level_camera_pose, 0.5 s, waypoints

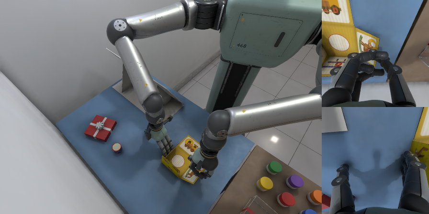R -39 809 389, -1 100 0, 73 1 -68, 126, tips 0 -76 145, 23 73 147, 0 73 147, -23 73 147. L 142 748 219, -5 98 -17, 74 -8 -67, 0, tips 0 7 148, 23 15 123, 0 -11 108, -23 15 123. Base. Camera 826, -2 81 59, 100 3 0
R490702347499600500573501432126t500500500i500500500m500500500r500500500 L536687305495598483574492433000t500500500i500500500m500500500r500500500 B500500500

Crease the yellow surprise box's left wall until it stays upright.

R491702347499600501573501432126t500501500i500501499m500501499r500501499 L545698296494598482574493433000t500494497m500500499
